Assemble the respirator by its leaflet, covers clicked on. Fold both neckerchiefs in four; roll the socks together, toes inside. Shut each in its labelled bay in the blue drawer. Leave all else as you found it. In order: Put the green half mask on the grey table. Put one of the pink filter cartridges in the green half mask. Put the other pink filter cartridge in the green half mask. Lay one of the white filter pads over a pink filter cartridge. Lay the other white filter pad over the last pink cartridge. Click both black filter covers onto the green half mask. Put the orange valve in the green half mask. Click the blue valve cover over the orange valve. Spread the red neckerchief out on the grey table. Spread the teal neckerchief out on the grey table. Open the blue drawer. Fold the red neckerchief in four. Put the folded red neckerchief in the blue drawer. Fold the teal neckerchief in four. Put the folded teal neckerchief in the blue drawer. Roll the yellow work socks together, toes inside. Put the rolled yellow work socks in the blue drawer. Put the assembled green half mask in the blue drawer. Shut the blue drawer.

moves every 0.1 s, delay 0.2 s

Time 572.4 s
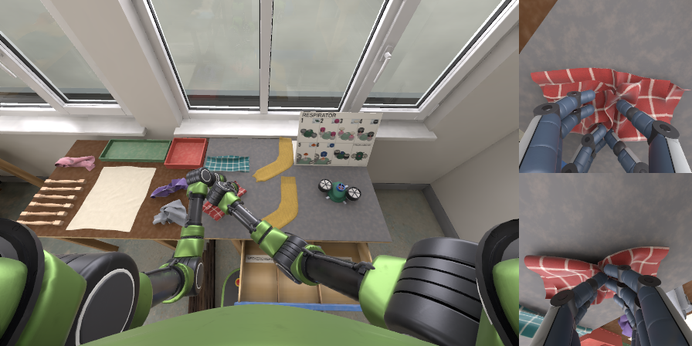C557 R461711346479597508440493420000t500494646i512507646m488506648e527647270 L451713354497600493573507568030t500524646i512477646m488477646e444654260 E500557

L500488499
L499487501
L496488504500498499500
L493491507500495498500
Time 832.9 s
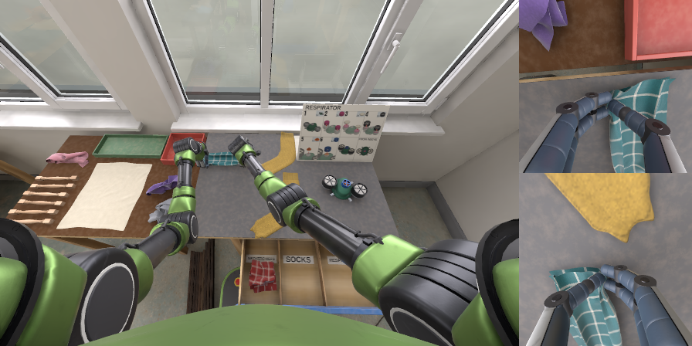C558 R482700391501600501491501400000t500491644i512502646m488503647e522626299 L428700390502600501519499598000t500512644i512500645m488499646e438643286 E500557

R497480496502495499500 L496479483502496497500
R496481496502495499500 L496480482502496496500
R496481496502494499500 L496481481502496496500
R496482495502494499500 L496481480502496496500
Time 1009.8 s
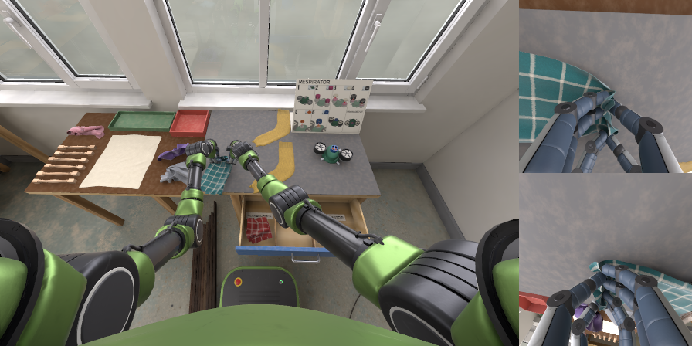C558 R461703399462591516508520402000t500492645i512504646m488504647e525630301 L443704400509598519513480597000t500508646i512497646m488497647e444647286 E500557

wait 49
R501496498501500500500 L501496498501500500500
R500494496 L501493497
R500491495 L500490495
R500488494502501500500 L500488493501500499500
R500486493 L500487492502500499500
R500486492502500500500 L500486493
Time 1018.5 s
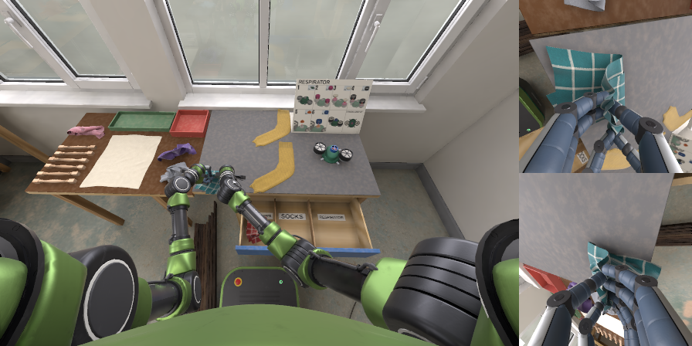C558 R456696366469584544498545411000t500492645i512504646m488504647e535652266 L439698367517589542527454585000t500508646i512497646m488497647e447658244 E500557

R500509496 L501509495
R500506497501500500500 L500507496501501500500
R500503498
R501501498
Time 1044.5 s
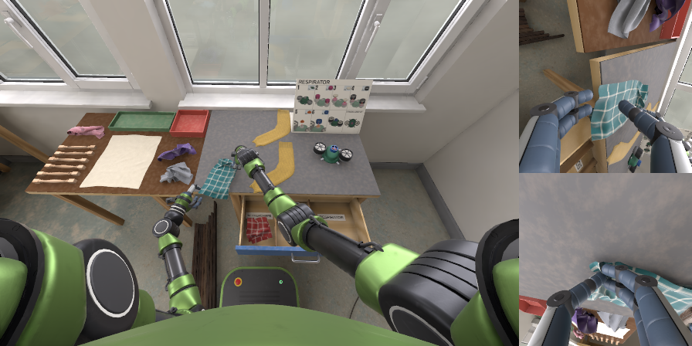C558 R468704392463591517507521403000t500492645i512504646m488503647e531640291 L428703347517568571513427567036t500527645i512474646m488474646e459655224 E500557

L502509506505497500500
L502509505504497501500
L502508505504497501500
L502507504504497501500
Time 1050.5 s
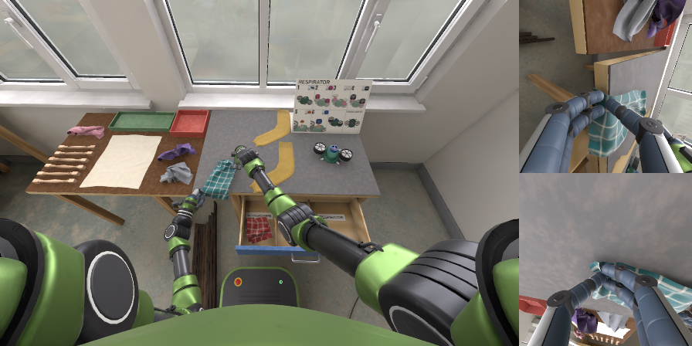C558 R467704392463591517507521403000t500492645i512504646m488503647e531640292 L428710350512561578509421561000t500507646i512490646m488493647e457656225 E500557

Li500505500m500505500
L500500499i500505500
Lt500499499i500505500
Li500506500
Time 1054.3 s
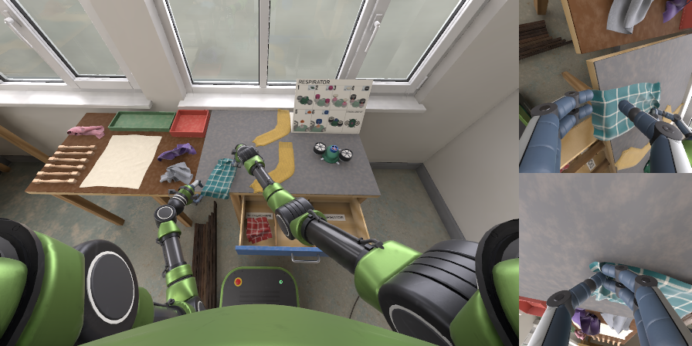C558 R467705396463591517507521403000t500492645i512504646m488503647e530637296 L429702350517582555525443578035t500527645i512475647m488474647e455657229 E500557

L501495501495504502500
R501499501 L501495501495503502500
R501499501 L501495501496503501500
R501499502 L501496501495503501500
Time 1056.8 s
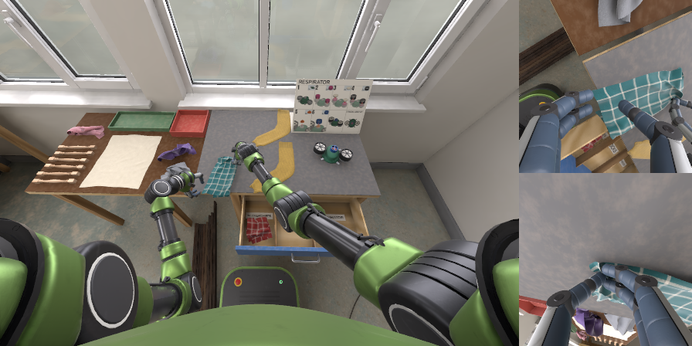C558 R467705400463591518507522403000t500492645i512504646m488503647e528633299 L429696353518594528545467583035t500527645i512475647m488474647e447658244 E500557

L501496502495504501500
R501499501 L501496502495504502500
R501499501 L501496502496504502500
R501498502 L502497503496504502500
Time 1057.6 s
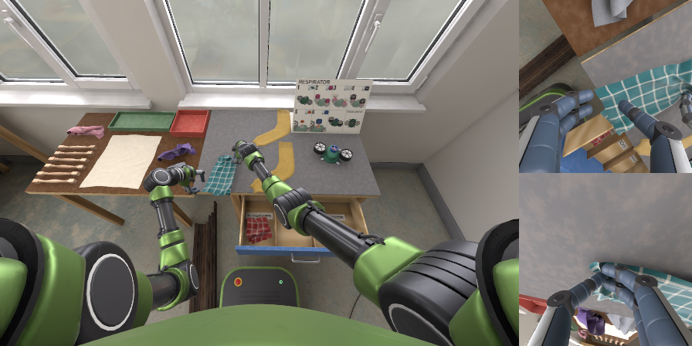C558 R467705402463591518507523403000t500492645i512504646m488503647e528631301 L429695355517597516554477581035t500527645i512475647m488474647e444657253 E500557

R500499502501500500500 L502499505497504502500
L502499505497504502500
R501499501 L502499505497504502500
L502499505496504503500
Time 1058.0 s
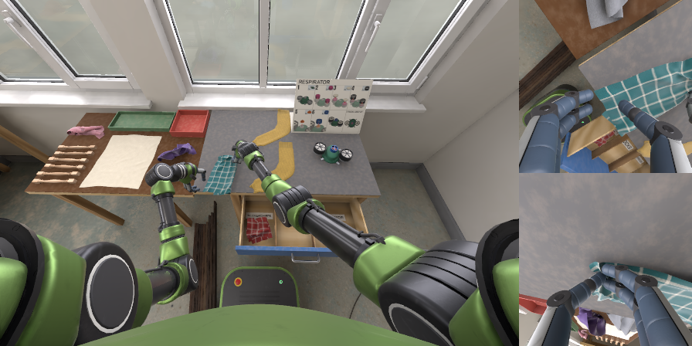C558 R467705403463591519507523403000t500492645i512504646m488503647e527630302 L429695357515598512558482579035t500527645i512475647m488474647e442656257 E500557

R501498501 L502499506497504503500
R501499501 L502499505497504503500
R501499502 L502500505497504503500
L502499505497504503500
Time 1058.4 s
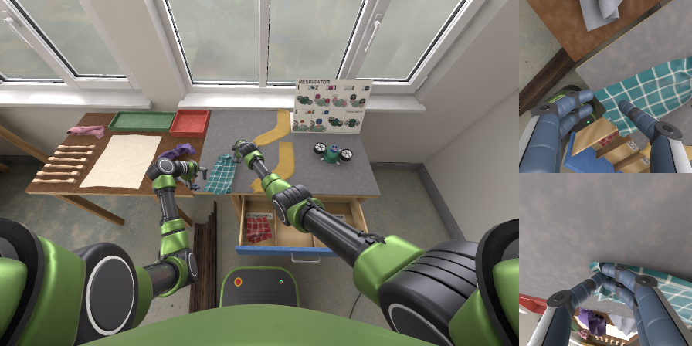C558 R467705403463591519507523403000t500492645i512504646m488503647e527629303 L430695359512599507563487577035t500527645i512475647m488474647e441656261 E500557

R501498501 L502500505496505502500
R501499501 L502499505496505502500
R501499501 L502499505497504502500
R501499501 L502499505497504503500
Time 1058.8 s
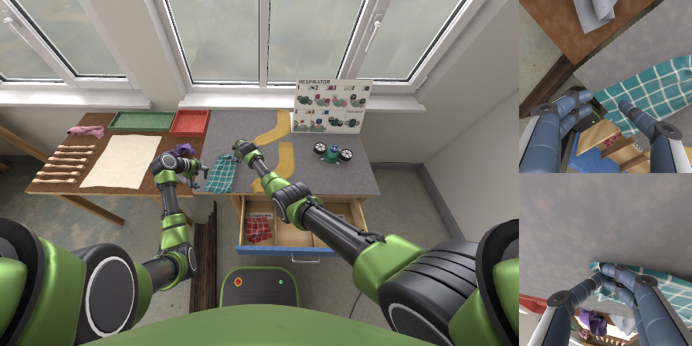C558 R467705404463591519507523403000t500492645i512504646m488503647e527628304 L430695361510600502567492574035t500527645i512475647m488474647e440654265 E500557

R501499501 L502499505497504503500
R501498501 L502499505497504503500
R501498501501500500500 L502499504497504502500
L502499503498503502500
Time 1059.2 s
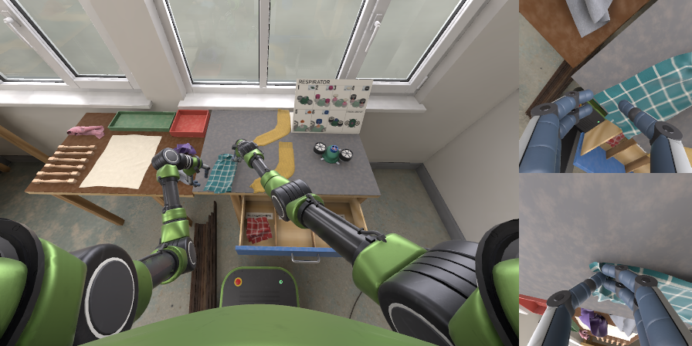C558 R467705405463591519507523403000t500492645i512504646m488503647e526626306 L430695362506600498571497571035t500527645i512475647m488474647e440653269 E500557

L501499502498502501500
R501499499
hold
hold
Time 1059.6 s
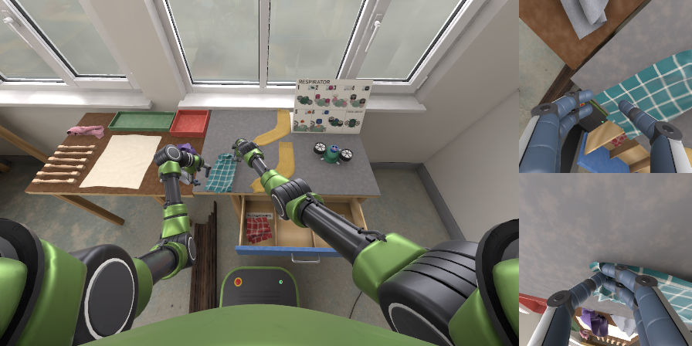C558 R467705405463591520507524403000t500492645i512504646m488503647e526626306 L430695363505600495573500569035t500527645i512475647m488474647e439652272 E500557

hold
hold
hold
R502497498
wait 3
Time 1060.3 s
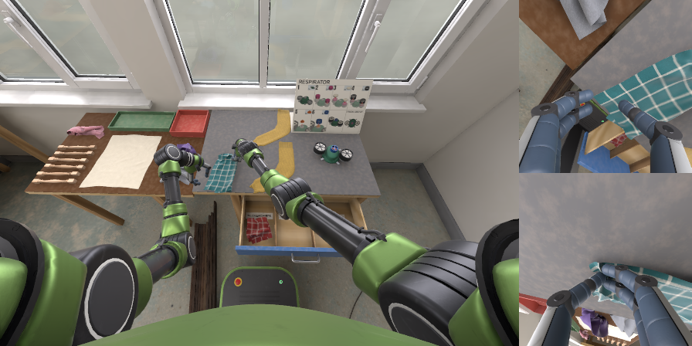C558 R467705405463591520507524403000t500492645i512504646m488503647e526626306 L430695364505600495573500569035t500527645i512475647m488474647e439652272 E500557

hold
Rt500509496i500494497m500492496
R501498499t500500498i500503498m500503498
Rt500489500i500513500m500514500
Rt500485501i500516500m500517500
Ri500515502m500515501
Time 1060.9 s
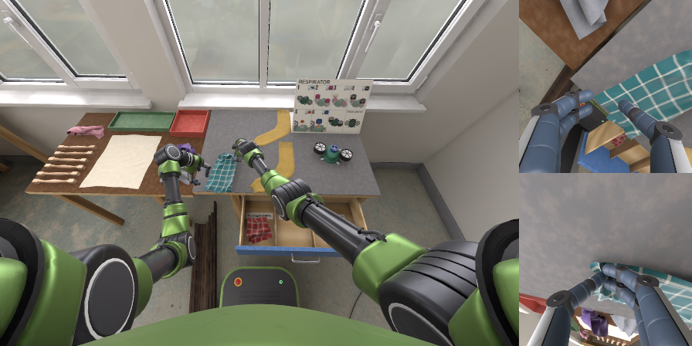C558 R467705405463591520507524403000t500490644i512507645m488507646e526626306 L430695364505600495573500569035t500527645i512475647m488474647e439652272 E500557

Ri500508501
Rt500498500m500503500
hold
Ri500502500
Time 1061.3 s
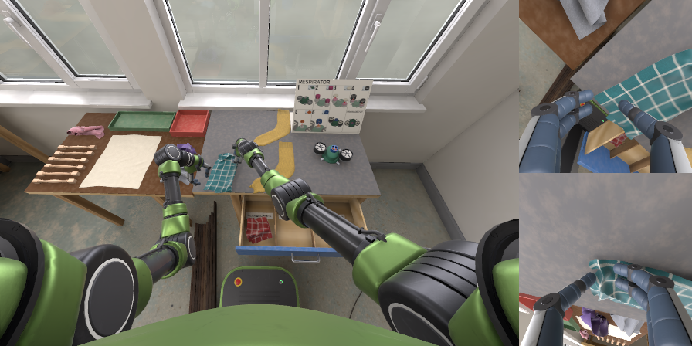C558 R467705406463591520507524403026t500478645i512521646m488521647e526626306 L430695364505600495573500569035t500527645i512475647m488474647e439652272 E500557

hold
R501498499i500502500
hold
hold
hold
R501498499i500500501
R501498500i500499500
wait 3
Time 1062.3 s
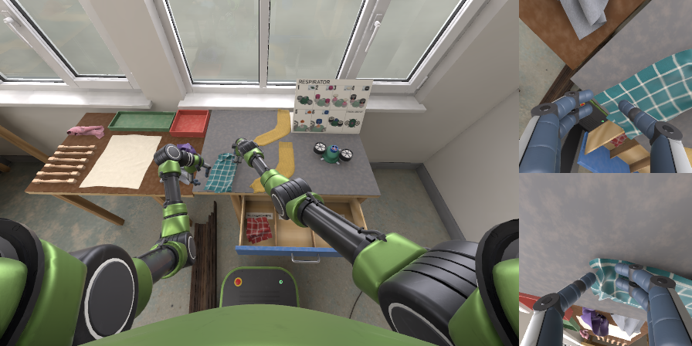C558 R467705406463591520507524403026t500478645i512521647m488521647e526626306 L430695364505600495573500569035t500527645i512475647m488474647e439652272 E500557

hold
R502492496 L499498498500498500500t500498500i500502500m500502500
R502486493500500499500 L498497497500495499500t500495499i500505499m500505499
R501480488500500498500 L495496495500492498500t500498500i500502500m500502500
R499476483499501497500 L494495494500490498500t500501500i500499500m500499500
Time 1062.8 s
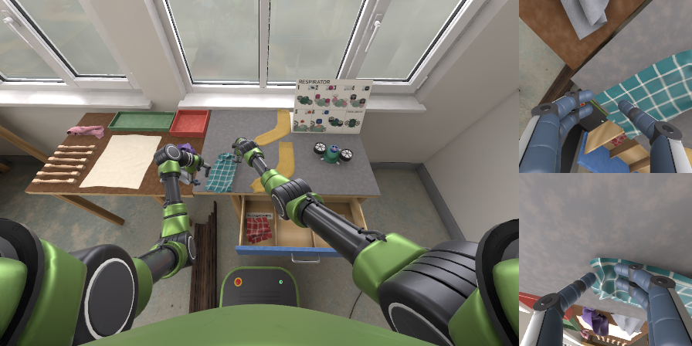C558 R467703405463591520507524403026t500478645i512521646m488521647e527628304 L430695363505600495571500570032t500525645i512476647m488476647e439652271 E500557

R497477476498502495500 L493494493500489498500m500498500
R495480471497503494500 L492494493500488497500
R494486468496504493500 L492494493500488497500
R492490466494504493500 L492494493500488497500
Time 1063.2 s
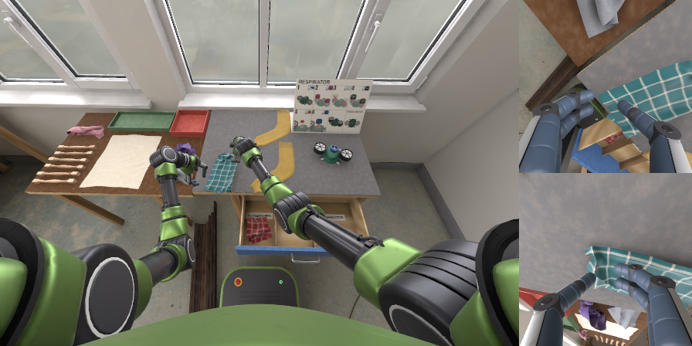C558 R466696399468593519507522403026t500478645i512521646m488521647e528635296 L428693361509600496562498578033t500526645i512476646m488476646e439653269 E500557

R492493466494504493500 L492495493500488497500
R491494465493504493500 L492495494500487497500
R491496465493504493500 L493497494500487497500
R491496465493504493500 L495499495501487497500
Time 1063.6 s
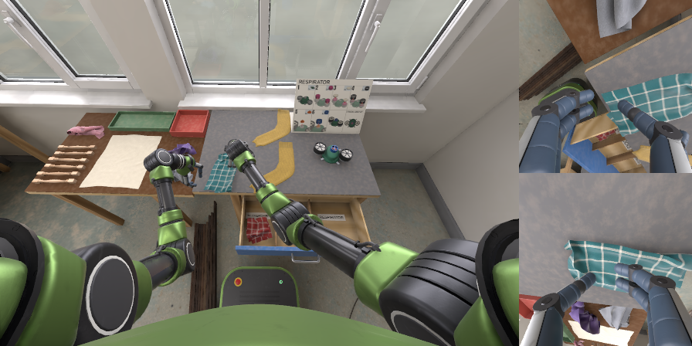C558 R464693387477596514503515401026t500478645i512521646m488521647e526639290 L425692360513599498550495587033t500526645i512475647m488475646e439654266 E500557

R491499465493504493500 L496501496501488497500
R491502465493504493500 L496503496501488497500
R492505465492504494500 L496504497500488497500
R493507466491504494500 L496505497500488497500
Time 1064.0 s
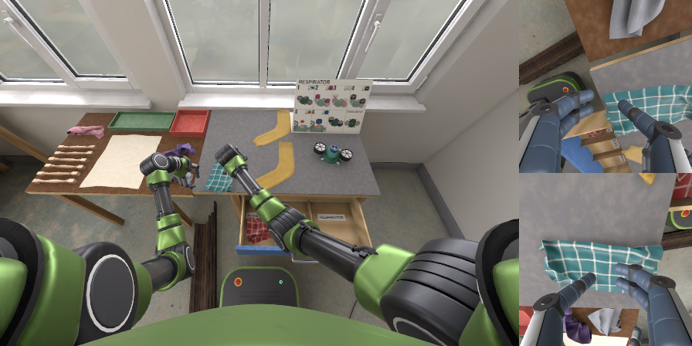C558 R461693375485599507499507400026t500478645i512521646m488521647e524640286 L423692358517598501536493593033t500526645i512475647m488475646e439655263 E500557

R494509469491503495500 L497504498501488497500
R495509473492503496500 L498504498501490498500
R496507478494502497500 L498503498501492498500
R497505483495501497500 L499502498500494499500
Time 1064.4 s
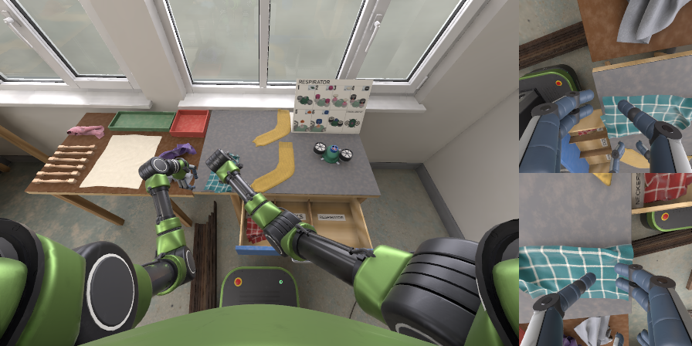C558 R459696365491600498495498400026t500478645i512521646m488521647e521640284 L422694358521598504523492597033t500526645i512475647m488475646e440656260 E500557

R499503489 L499501498500496499500
R499501495
hold
L501499499
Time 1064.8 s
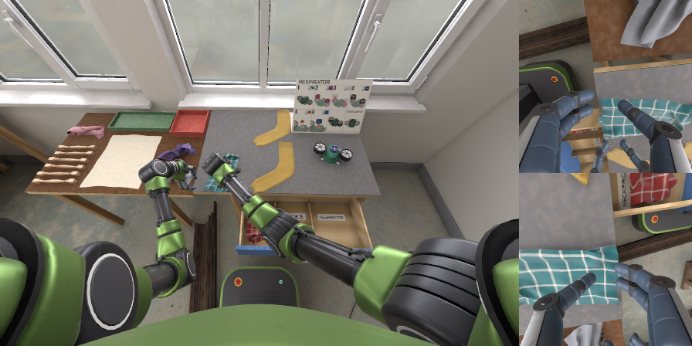C558 R458698360494600494494494400026t500478645i512521646m488521647e520640283 L421695358522597505517491598033t500526645i512475647m488475646e440656259 E500557

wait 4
R501500499
hold
hold
hold
R500502500
R499504501
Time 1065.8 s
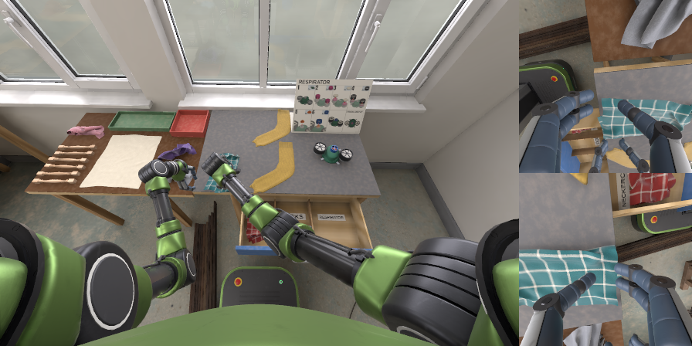C558 R458698360494600494494493400026t500478645i512521646m488521647e520640284 L421695358522597505517491598033t500526645i512475647m488475646e440656259 E500557

R498506501501501500500
R498508501
R498510501
R498510502
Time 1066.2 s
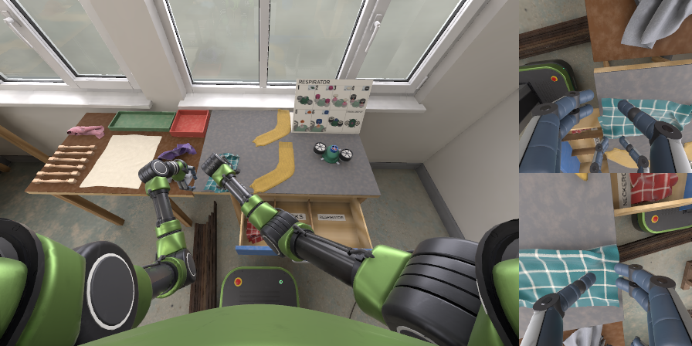C558 R457701361494600494494494400026t500478645i512521646m488521647e519639284 L421695358522597505517491598033t500526645i512475647m488475646e440656259 E500557

R497509502501500500500
R498508502
R498507501
R499506500
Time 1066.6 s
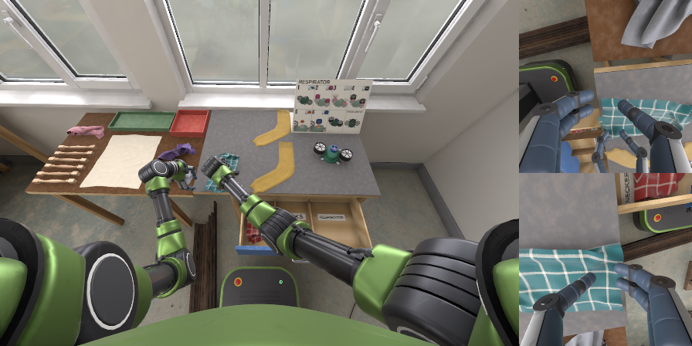C558 R456704362495600495494494400026t500478645i512521646m488521647e518638285 L421695358522597505517491598033t500526645i512475647m488475646e440656259 E500557

R500503500
hold
hold
hold
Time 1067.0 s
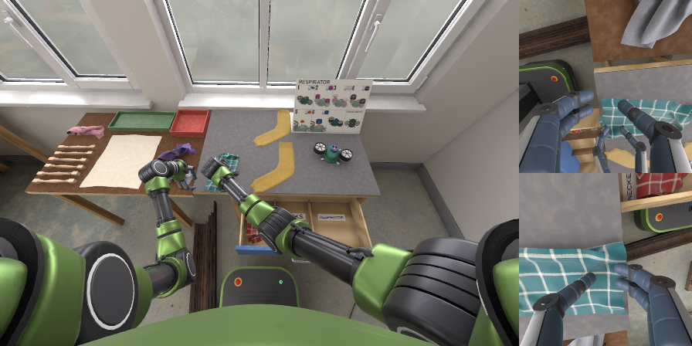C558 R456705362495600495493495400026t500478645i512521646m488521647e517637286 L421695358522597505517491598033t500526645i512475647m488475646e440656259 E500557

R501499499
R501500499
R501502499
R501503499
R500503499
R500503499
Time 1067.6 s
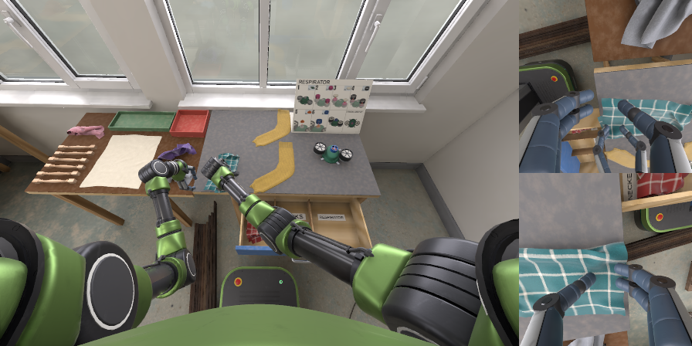C558 R456706362495600495494495400026t500478645i512521646m488521647e517637286 L421695358522597505517491598033t500526645i512475647m488475646e440656259 E500557

R500504499
R501504498
R501504498
hold
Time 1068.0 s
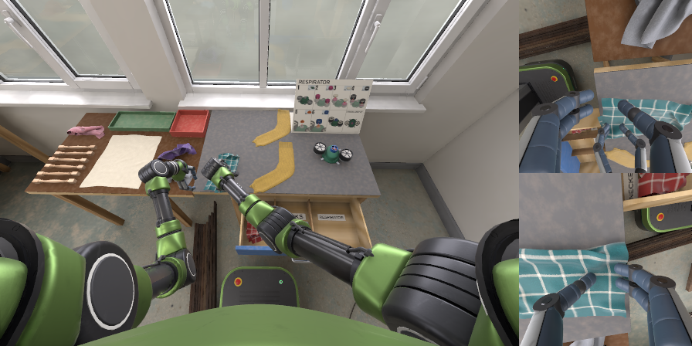C558 R455707362494600496493495400025t500479645i512521646m488521647e517637286 L421695358522597505517491598033t500526645i512475647m488475646e440656259 E500557

hold
Rt500502501i500496500m500496500
Rt500503501i500495500m500495500
R501502498t500503501m500495500
Rt500504500i500495500m500495500
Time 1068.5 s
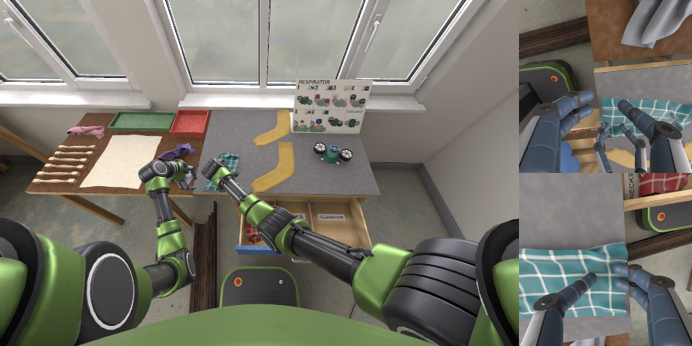C558 R455707363494600496493496400021t500480645i512518647m488519647e517637286 L421695358522597505517491598033t500526645i512475647m488475646e440656260 E500557

Rt500504500i500495500m500495500
R502503497t500504500i500495500m500495500
Rt500504501i500495500m500495500
Rt500504501i500495500m500495500
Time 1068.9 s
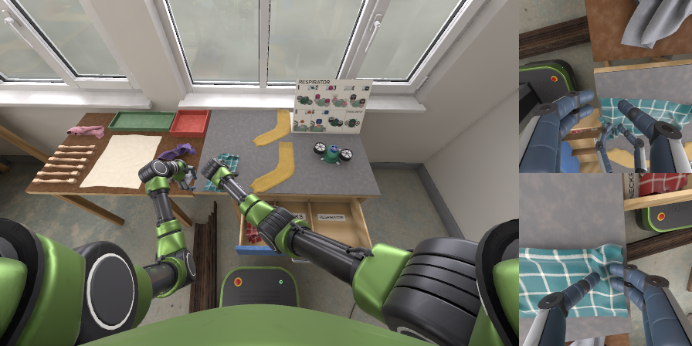C558 R455707363494600496494495400011t500485645i512513646m488513647e517637286 L421695358522597505517491598033t500526645i512475647m488475646e440656260 E500557

Rt500504500i500495500m500495500
Rt500505500i500495500m500494500
Rt500505500i500495500m500494500
Ri500495500m500494499
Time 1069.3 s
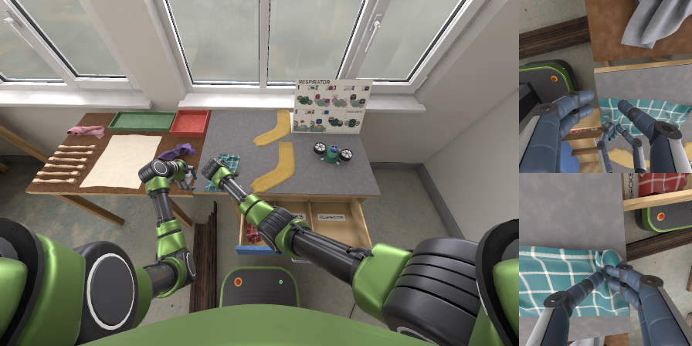C558 R455707362494600496494495400001t500490645i512508646m488508647e517637286 L421695358522597505517491598033t500526645i512475647m488475646e440656260 E500557

Rt500501500i500495500m500493499
R501503498i500494500
Rt500511495i500492496m500490495
R502503499t500521489i500485492m500483491
R502502499t500528483i500480488m500477487
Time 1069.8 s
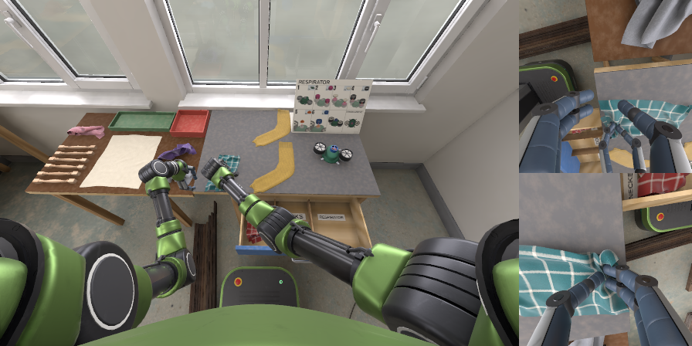C558 R455707362494600495494495400000t500490646i512505647m488505648e517637286 L421695358522597505517491598033t500526645i512475647m488475646e440656260 E500557

R502502499t500527484
Rt500526485m500478488
hold
hold
R502503498
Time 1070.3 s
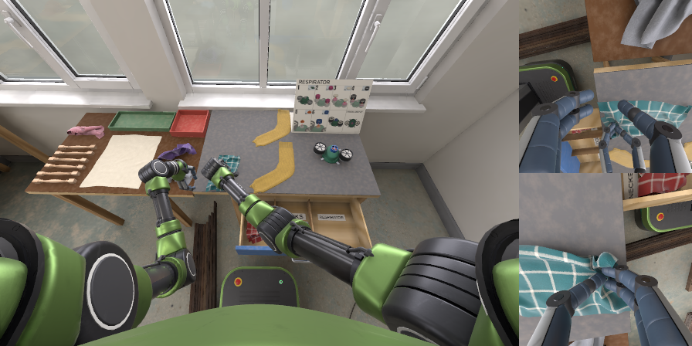C558 R455707362494600495494495400000t500492645i512504646m488505647e517637286 L421695358522597505517491598033t500526645i512475647m488475646e440656259 E500557

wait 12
R502500498501500500500
R502498498501500501500
R503494498502499502500
R503491498502498503500
R504488498503498503500
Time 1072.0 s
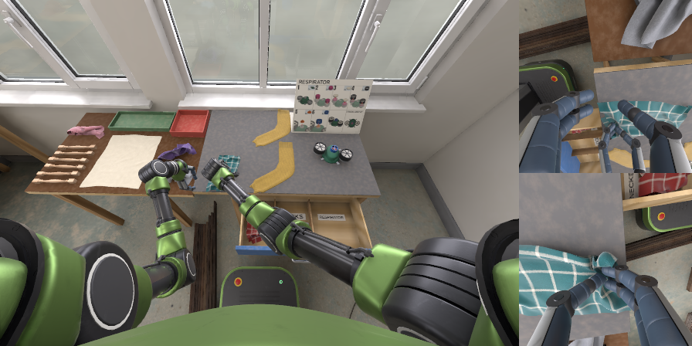C558 R455706362493600497494496400000t500492645i512504646m488505647e518638285 L421695358522597505517491598033t500526645i512475647m488475646e440656260 E500557

R504487499503498503500
R506487498503498503500
R507488498502498503500
R508489498502497503500
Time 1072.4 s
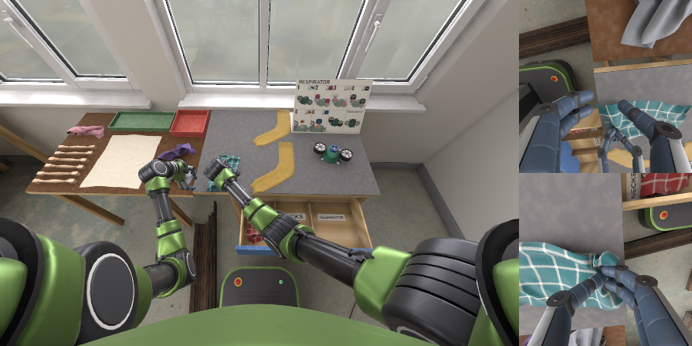C558 R456702362490599500496499400000t500492645i512504646m488505647e521641282 L421695358522597505517491598033t500526645i512475647m488475646e440656259 E500557

R509490498502497504500
R511491498502497504500
R512492497501498504500
R512492497501498504500
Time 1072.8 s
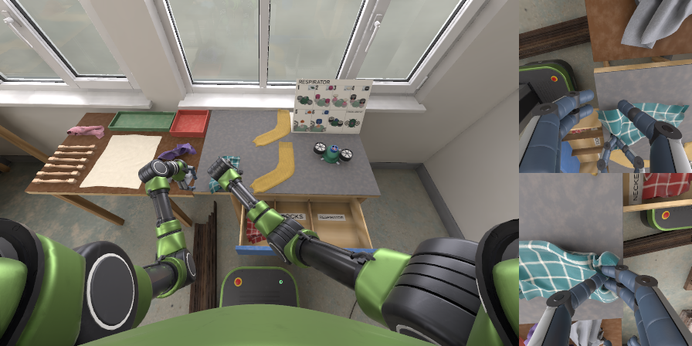C558 R459699361486599501500501400000t500492645i512504646m488505647e526644279 L421695358522597505517491598033t500526645i512475647m488475646e440656259 E500557

R511492497501498504500
R512493497501497504500
R512495498501497504500
R513498498501497503500
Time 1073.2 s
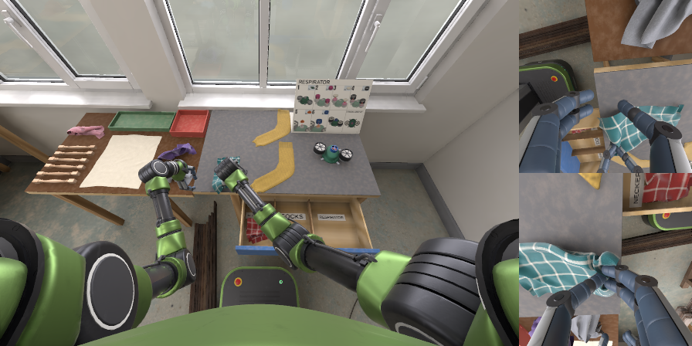C558 R463696361481598502503503400000t500492645i512504646m488505647e530647276 L421695358522597505517491598033t500526645i512475647m488475646e440656259 E500557

R512502497501497503500
R511504497500497503500
R510505497
R508504498500498502500
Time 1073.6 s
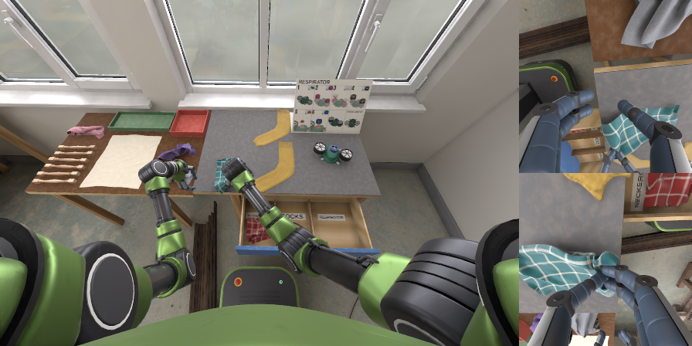C558 R466697360478597502506503400000t500492645i512504646m488505647e534649274 L421695358522597505517491598033t500526645i512475647m488475646e440656259 E500557

R506504498
hold
hold
hold
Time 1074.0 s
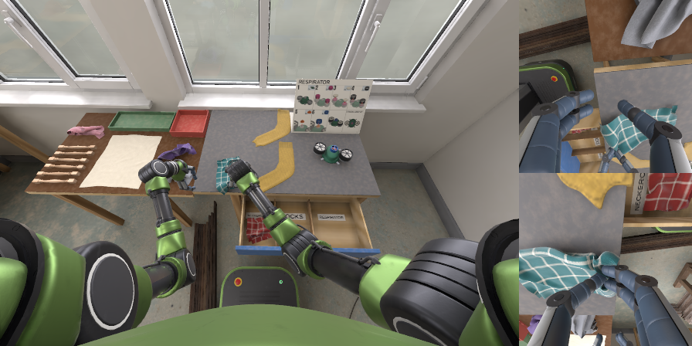C558 R468699360476597501507503400000t500492645i512504646m488505647e536650273 L421695358522597505517491598033t500526645i512475647m488475646e440656259 E500557

R500496500
R499493500500500501500
R498489501
R497486502
R497484503500500501500
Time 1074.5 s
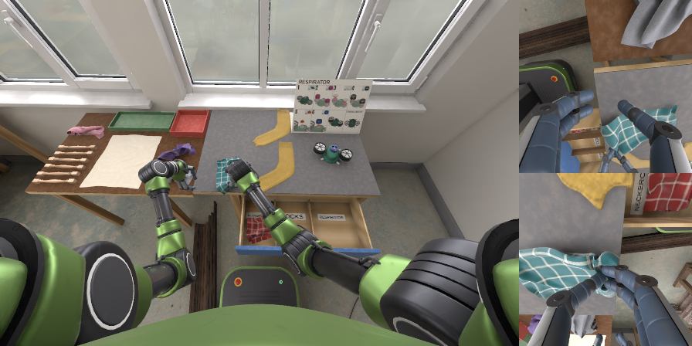C558 R468697360475597501508503400000t500492645i512504646m488505647e536650273 L421695358522597505517491598033t500526645i512475647m488475646e440656259 E500557

R497483503
R497483502500500501500
R497482503500500501500
R496482503
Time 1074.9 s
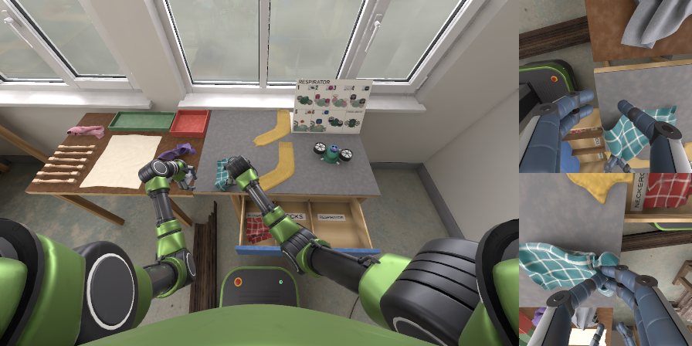C558 R467692361475597501507503400000t500492645i512504646m488505647e534649275 L421695358522597505517491598033t500526645i512475647m488475646e440656259 E500557

R496482503500500501500
R496482502
R497482502500500501500
R497483502
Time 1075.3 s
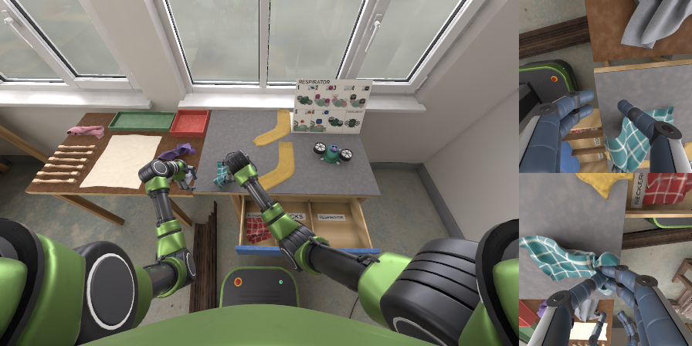C558 R465687363474596501507503400000t500492645i512504646m488505647e533648277 L421695358522597505517491598033t500526645i512475647m488475646e440656259 E500557

R497485503500500501500
R498488502500500501500
R499491501
hold
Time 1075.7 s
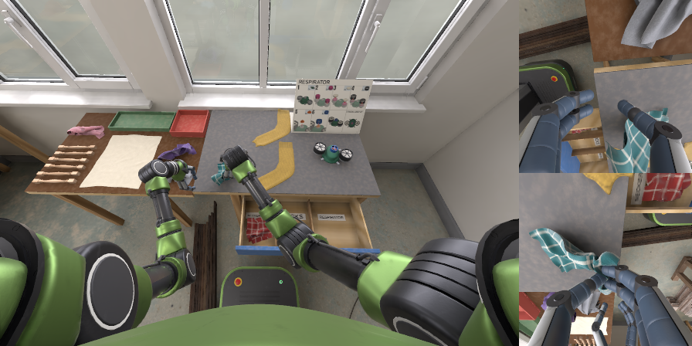C558 R464681364473596501507503400000t500492645i512504646m488505647e532647278 L421695358522597505517491598033t500526645i512475647m488475646e440656259 E500557

hold
hold
hold
L502498499500499498500t500499500i500502500m500501500
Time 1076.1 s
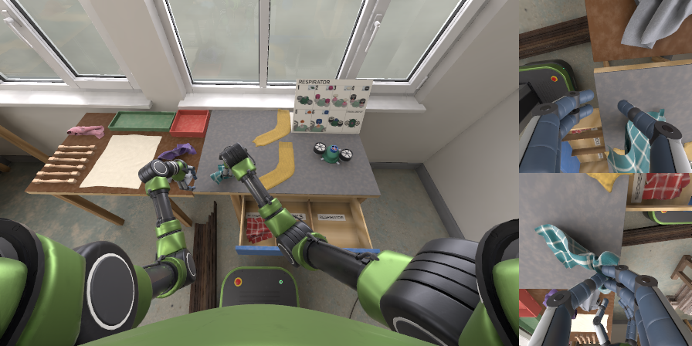C558 R464680364472596501507503400000t500492645i512504646m488505647e531647279 L421695358522597505517491598033t500526645i512475647m488475646e440656259 E500557

L502497499500499496500t500491497i500507498m500507498
L503497498499498493500t500497500i500502500m500502500
L503496498499498491500t500490497i500508498m500508498
L504496498499498489500t500500501i500501500m500501500
L504495499499498489500t500504502i500498501m500498501
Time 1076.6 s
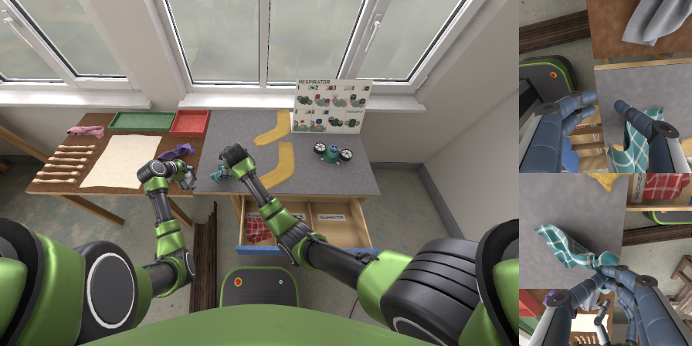C558 R463680364472596501507503400000t500492645i512504646m488505647e531647279 L422694357528596505514491599023t500520644i512480646m488480646e440656260 E500557

L504496498499498488500t500506502
L505496498498498488500
L505496498499498488500
L505495498499498488500i500499500
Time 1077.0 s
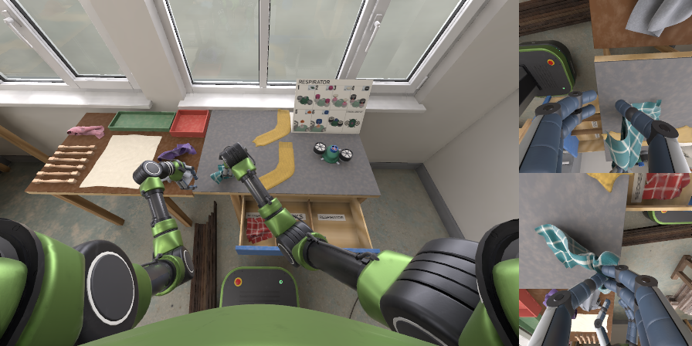C558 R464680364472596501507503400000t500492645i512504646m488505647e531647279 L424693357543590504510490599028t500523645i512478647m488478646e438655261 E500557

L505495498499498488500
L504495498498498488500
L504496498498498488500
L504496498499497488500
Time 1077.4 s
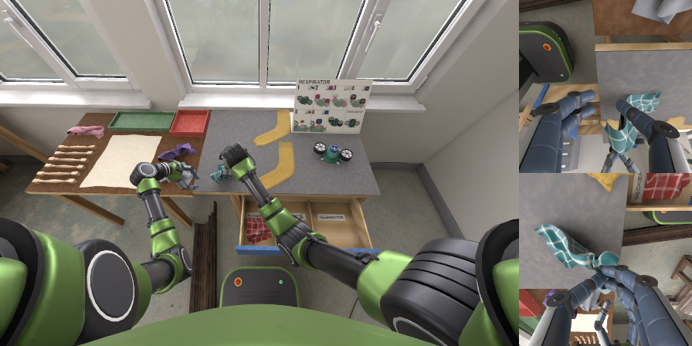C558 R464680364472596501507503400000t500492645i512504646m488505647e531647279 L425691357554584504507491599029t500524645i512478647m488478646e437655262 E500557

L505496498499497489500
L505496498499497489500
L505496498498498488500
L505496498498498488500
